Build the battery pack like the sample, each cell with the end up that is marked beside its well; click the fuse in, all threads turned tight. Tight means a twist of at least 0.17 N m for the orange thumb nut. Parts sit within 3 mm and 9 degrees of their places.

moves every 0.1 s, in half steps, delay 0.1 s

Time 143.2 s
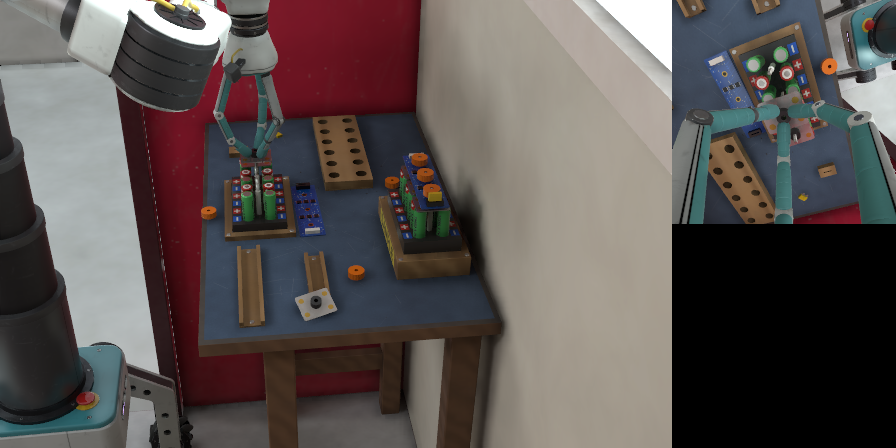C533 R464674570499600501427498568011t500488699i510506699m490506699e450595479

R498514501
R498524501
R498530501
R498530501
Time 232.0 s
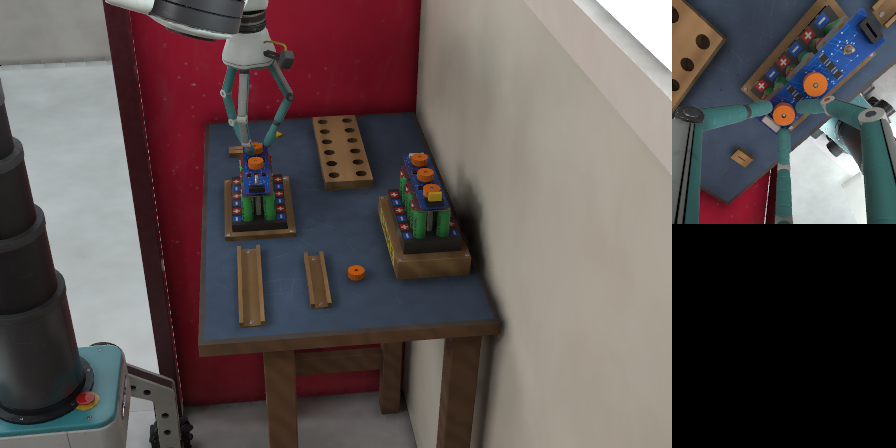C533 R463677582500600500416500446031t500478699i519511699m481511699e459579494

R498498501500352500500
R498498501500360500500
R498498501500400500500
hold
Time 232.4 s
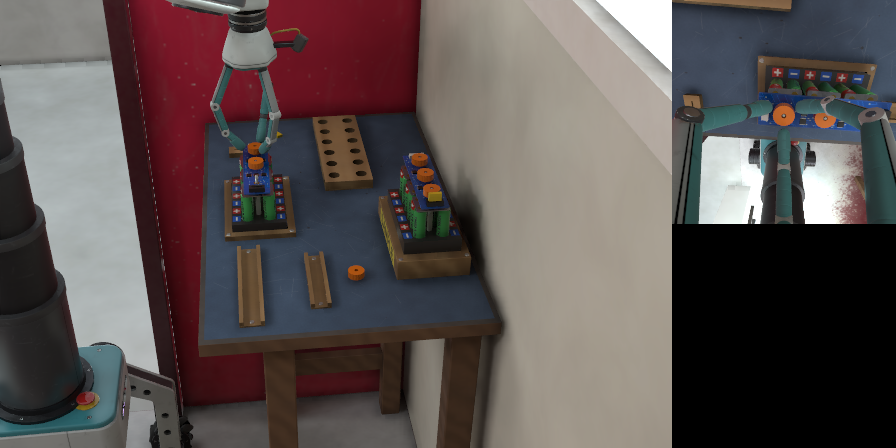C533 R463677582500600500485500401031t500478699i519511699m481511699e461573496

hold
hold
hold
hold
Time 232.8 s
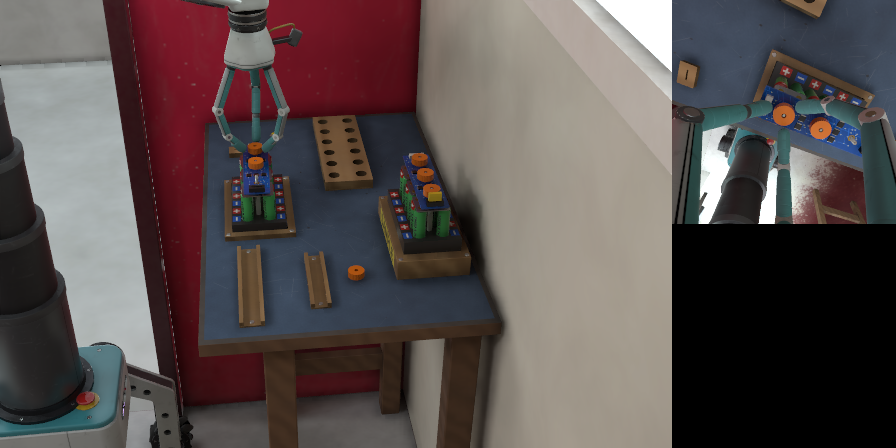C533 R463677582500600500498500400031t500478699i519511699m481511699e461573496

hold
hold
R498500501
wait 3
R498500501500512500500t500502500i499499500m502499500
R498502501500526500500t500504500i494497500m507496500
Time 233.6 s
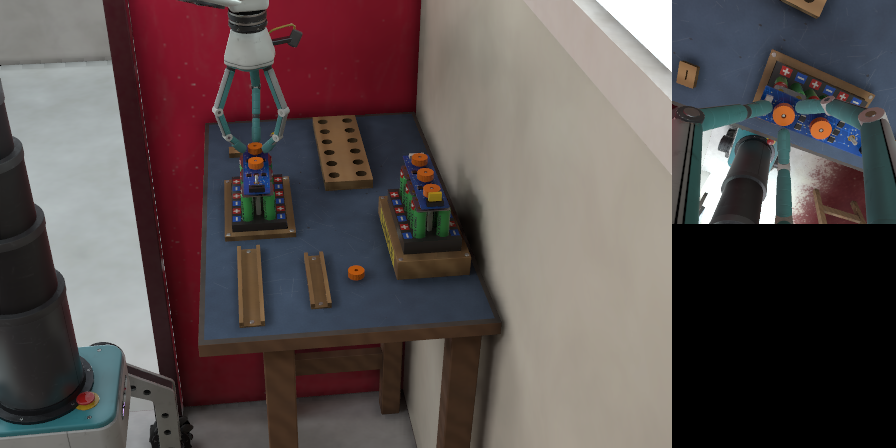C533 R463677582500600500497500400030t500479699i518510699m481511699e461573496

R498502501500538500500i497498500m504498500
R498502501501546498500t500504500i497498500m504498500
R498500501501572498500t500504500i501501500m499500500
R499498502500600500500t500501500i498499500m502498500e496518493
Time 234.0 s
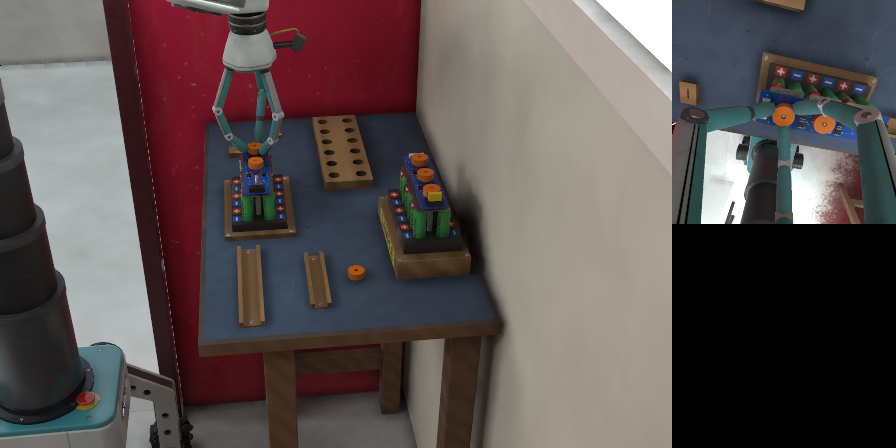C533 R463678582500600500469500405022t500483700i516509699m486509699e460576495

R499498502500622500500t500505498i492496498m508494497
R500498500498630499500t500507497i488494496m512493495
R498498499498632499500i490495497
R498498499500634500500t500507498m511494496
